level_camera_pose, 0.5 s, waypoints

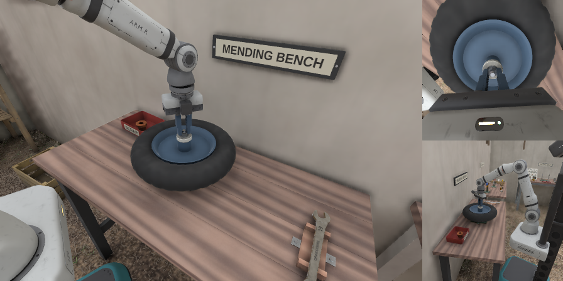R -73 342 538, 0 100 0, 92 0 38, 18. Base. Camera 507, 2 58 82, 100 -4 0
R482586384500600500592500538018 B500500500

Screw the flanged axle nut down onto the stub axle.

R482586384500600500593500537032
